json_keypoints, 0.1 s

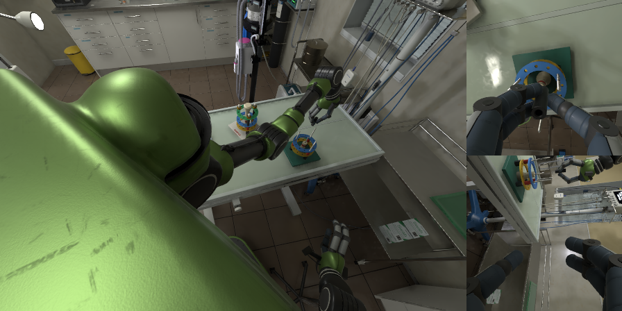R 408 -72 197, 90 40 -17, 16 7 99, 49, tips 0 -34 145, 12 33 146, -12 33 146. L 761 275 217, -9 6 -99, 80 -60 -11, 4, tips 0 11 145, 12 -10 146, -12 -10 146. Base. Head 52 57. Camera 77 56 812, 34 43 -84, 79 -62 0
{"right": {"points": [300.4, -120.7, 217.7, 402.8, -74.5, 163.2, 413.7, -69.9, 231.5], "thumb": [0.0, -33.6, 145.2], "index": [11.5, 32.8, 146.4], "middle": [-11.5, 32.8, 146.4]}, "left": {"points": [771.9, 268.6, 336.3, 770.5, 268.2, 215.7, 751.3, 282.6, 218.3], "thumb": [0.0, 11.0, 144.9], "index": [11.5, -10.4, 146.4], "middle": [-11.5, -10.3, 145.9]}, "base": [0.0, 0.0, 0.000], "head": [0.907, 0.987]}

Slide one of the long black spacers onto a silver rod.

{"right": {"points": [300.3, -120.9, 217.7, 402.7, -74.6, 163.2, 413.6, -70.1, 231.5], "thumb": [0.0, -33.8, 145.2], "index": [11.5, 33.1, 146.4], "middle": [-11.5, 33.1, 146.4]}, "left": {"points": [787.3, 252.7, 336.4, 785.7, 253.2, 216.0, 770.2, 265.6, 217.9], "thumb": [0.0, 6.2, 143.1], "index": [11.5, -5.5, 144.5], "middle": [-11.5, -7.8, 144.9]}, "base": [0.0, -0.1, 0.000], "head": [0.906, 0.987]}
